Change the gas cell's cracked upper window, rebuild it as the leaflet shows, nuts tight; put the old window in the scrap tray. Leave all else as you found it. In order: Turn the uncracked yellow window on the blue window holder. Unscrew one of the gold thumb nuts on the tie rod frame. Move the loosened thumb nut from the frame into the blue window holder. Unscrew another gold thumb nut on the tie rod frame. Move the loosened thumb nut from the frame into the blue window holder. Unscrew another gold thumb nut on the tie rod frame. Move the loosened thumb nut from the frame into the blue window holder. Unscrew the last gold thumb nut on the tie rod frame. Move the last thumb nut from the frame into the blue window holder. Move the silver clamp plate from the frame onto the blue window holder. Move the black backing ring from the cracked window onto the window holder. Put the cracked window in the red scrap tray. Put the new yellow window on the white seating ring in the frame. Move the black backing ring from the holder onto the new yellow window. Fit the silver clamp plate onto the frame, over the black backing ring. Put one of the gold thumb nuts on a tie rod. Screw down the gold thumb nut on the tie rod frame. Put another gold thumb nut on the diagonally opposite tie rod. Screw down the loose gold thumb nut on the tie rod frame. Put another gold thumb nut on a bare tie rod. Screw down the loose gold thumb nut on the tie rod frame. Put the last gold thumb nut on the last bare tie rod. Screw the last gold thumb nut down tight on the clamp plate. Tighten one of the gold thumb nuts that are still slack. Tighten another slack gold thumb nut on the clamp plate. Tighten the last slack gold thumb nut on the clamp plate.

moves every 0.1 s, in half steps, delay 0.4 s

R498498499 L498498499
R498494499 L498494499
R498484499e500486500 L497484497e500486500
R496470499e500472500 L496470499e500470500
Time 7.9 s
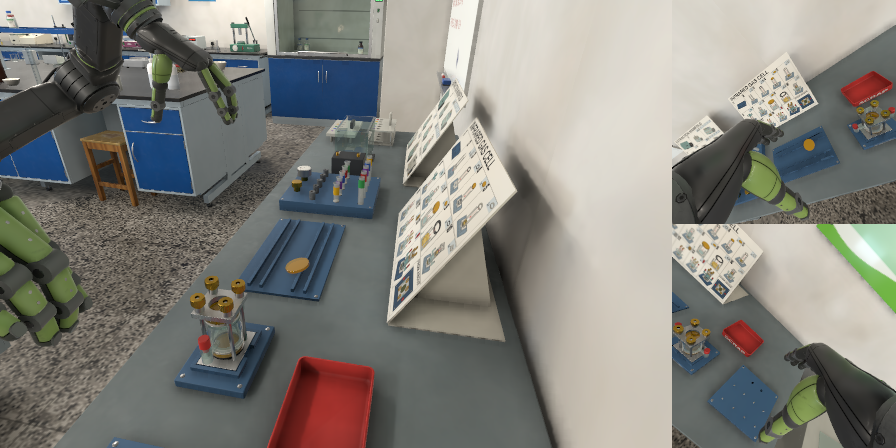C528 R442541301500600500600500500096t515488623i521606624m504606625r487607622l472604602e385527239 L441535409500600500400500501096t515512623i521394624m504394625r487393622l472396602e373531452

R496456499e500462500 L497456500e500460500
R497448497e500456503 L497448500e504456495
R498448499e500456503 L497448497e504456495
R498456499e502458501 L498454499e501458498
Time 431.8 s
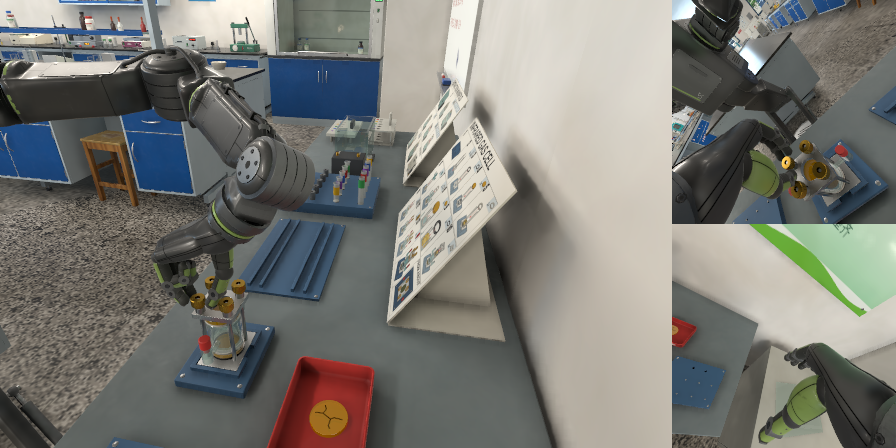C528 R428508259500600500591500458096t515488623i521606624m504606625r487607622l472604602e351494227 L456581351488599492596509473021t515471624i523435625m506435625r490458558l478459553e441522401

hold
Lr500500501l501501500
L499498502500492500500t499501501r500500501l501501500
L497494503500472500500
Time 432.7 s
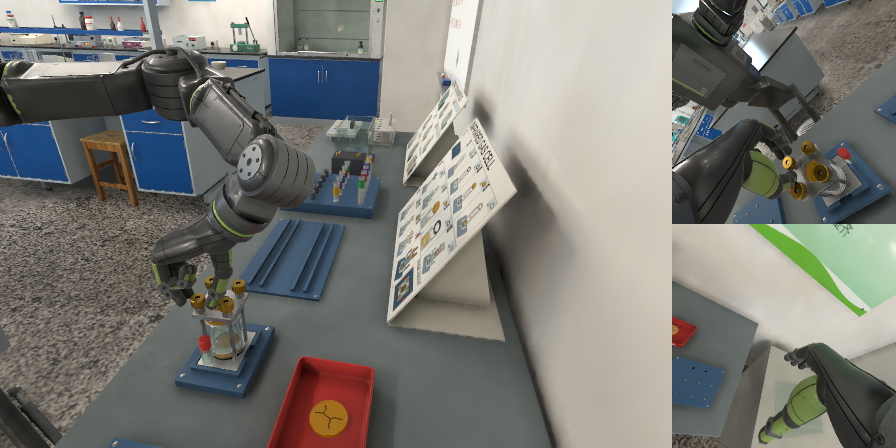C528 R428508259500600500591500458096t515488623i521606624m504606625r487607622l472604602e351494227 L456580350490599490599509487024t515473625i523434625m506434625r490459562l478460556e440521406

L494496500497388500500r500500502
L494496500497392500500
L494496500498410499500e454488563
L496496499498426499500l501501501
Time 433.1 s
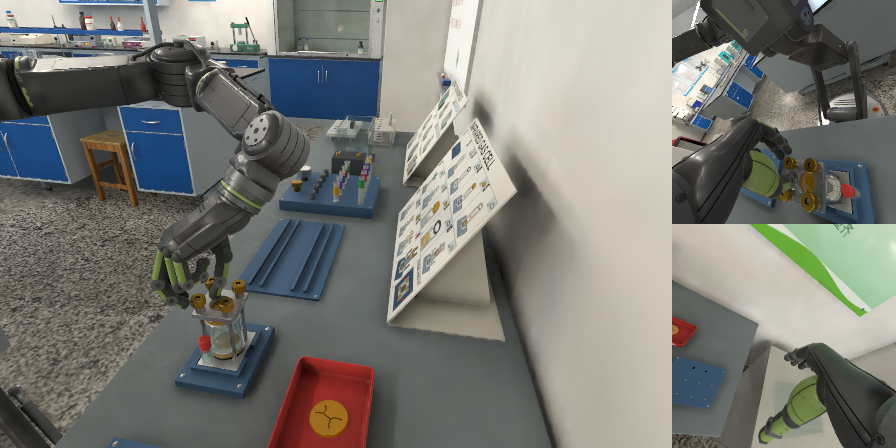C528 R428508259500600500591500458096t515488623i521606624m504606625r487607622l472604602e351494227 L456580351500599487580508560025t515473625i523433625m506434625r490459564l478460558e431521429

L497498497500434500500t501501500e476478524
L494500498500438500500
L494498498498442499500e488496511
L494498498498444499500e494516510
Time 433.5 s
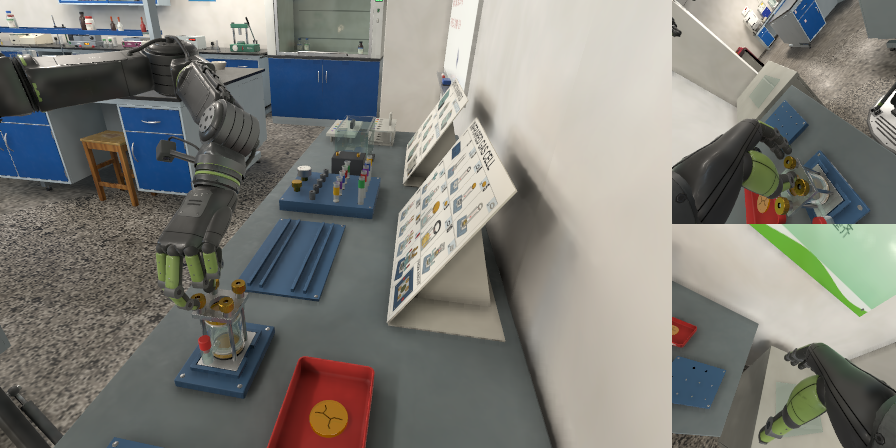C528 R428508259500600500591500458096t515488623i521606624m504606625r487607622l472604602e351493226 L456579352509599490519508598024t514472625i523433625m506433625r490460566l478460559e421519443

L496502499500442500500
L498502499500436500500e511526491
L498502496500430500500e521536481
L498500496498426499500t500496500i500502500m500503500e532536467
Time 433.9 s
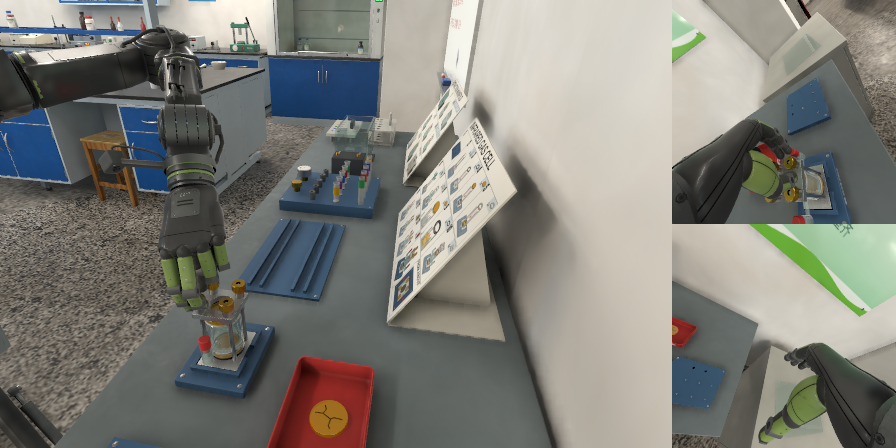C528 R428508259500600500591500458096t515488623i521606624m504606625r487607622l472604602e351494227 L456580351512599494479508597025t515473625i523433625m506433625r490460566l479461560e418517446

L501498496500440497500t500494500i500504500m500505500
L500500497500460497500m500505500
L498498499500478500500t500495500i500504500m500505500
Lt500500499i500504500m500505500
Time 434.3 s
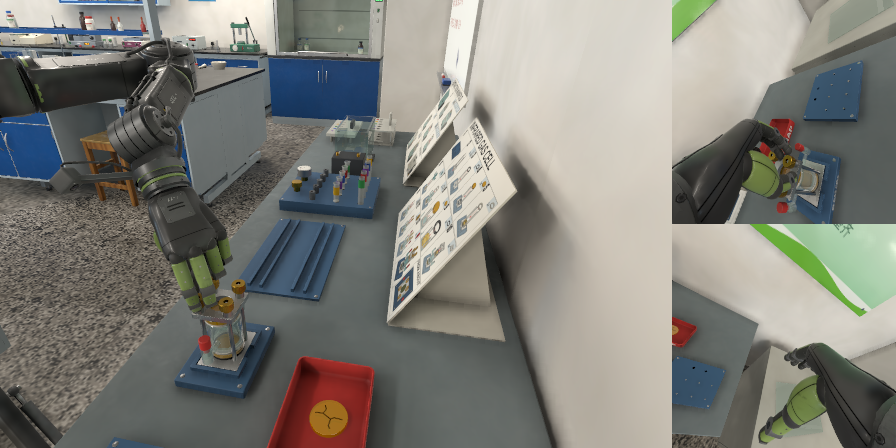C528 R428508259500600500591500458096t515488623i521606624m504606625r487607622l472604602e351494227 L455581352513599502431508572025t515473625i523433625m506433625r490460566l479461560e422525443

Lt501500500i500504500m500505500
Lt501497499i500500499m500501499
L497498500501502498500t501489497i499502499m500502498r500500499l500499498
L496498502500520500500t502483495i499505498m499504497r500500497l500500497
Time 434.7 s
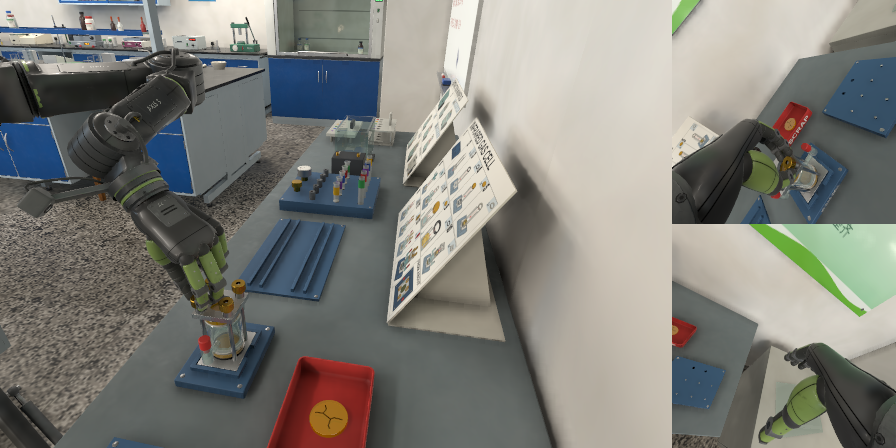C528 R428508259500600500591500458096t515488623i521606624m504606625r487607622l472604602e351494227 L456581351513599505415509552015t514468625i524438625m506439625r490460566l479461560e425526438

L496498502500544500500t501486496l501500497
Re503500500 L499498502500560500500t501489497r500500497l501500497e470488535
Re503498500 L499498502500564500500m500504499r500500497e476476527
L499498502500564500500t500489497i499507498l500500498e481474518
